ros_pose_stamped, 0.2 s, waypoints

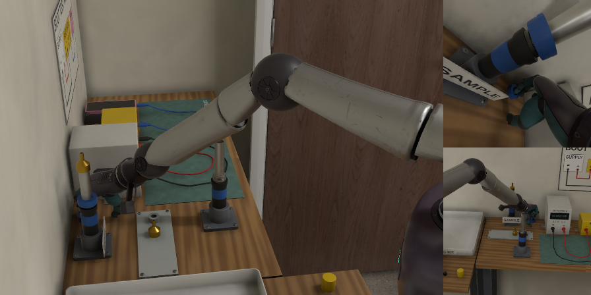R 832 -48 21, 26 -29 -92, 92 36 15, 49, tips 15 15 124, 24 78 125, 6 80 125, -10 40 66, -21 39 59. Camera 114 805 779, 38 -79 -48, -90 -44 1
pose: {position: {x: 0.8322, y: -0.0475, z: 0.0209}, orientation: {x: 0.565, y: 0.801, z: -0.042, w: 0.194}}
gripper: {position: 0.0491}
thumb: {thumb_x: 0.0153, thumb_y: 0.0148, thumb_z: 0.1241}
index: {index_x: 0.0236, index_y: 0.0783, index_z: 0.1253}
middle: {middle_x: 0.0062, middle_y: 0.0795, middle_z: 0.1252}
ring: {ring_x: -0.0098, ring_y: 0.0403, ring_z: 0.0662}
little: {little_x: -0.0210, little_y: 0.0395, little_z: 0.0593}

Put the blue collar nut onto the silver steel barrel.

pose: {position: {x: 0.8091, y: -0.0508, z: 0.0208}, orientation: {x: 0.581, y: 0.792, z: -0.060, w: 0.181}}
gripper: {position: 0.0483}
thumb: {thumb_x: 0.0154, thumb_y: 0.0149, thumb_z: 0.1241}
middle: {middle_x: 0.0064, middle_y: 0.0782, middle_z: 0.1252}
ring: {ring_x: -0.0100, ring_y: 0.0400, ring_z: 0.0653}
little: {little_x: -0.0207, little_y: 0.0395, little_z: 0.0594}
